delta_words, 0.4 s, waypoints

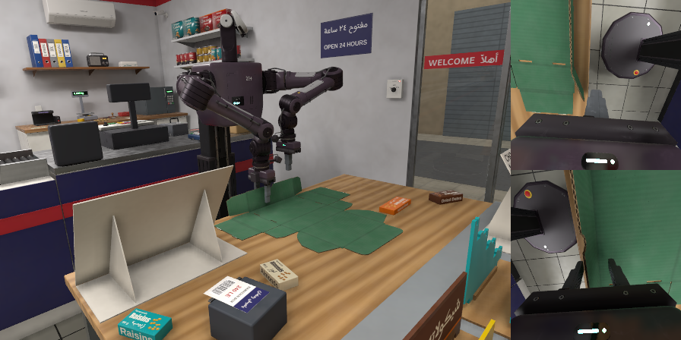R 9 453 1278, 1 100 1, 65 0 -76, 46. L 132 380 1466, 0 100 0, -65 0 76, 0. Base. Camera 493, -1 25 97, 100 5 0

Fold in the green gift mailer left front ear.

R near 1 close 45 L left 14 down 57 near 7 ccw 1 open 1 B500500500
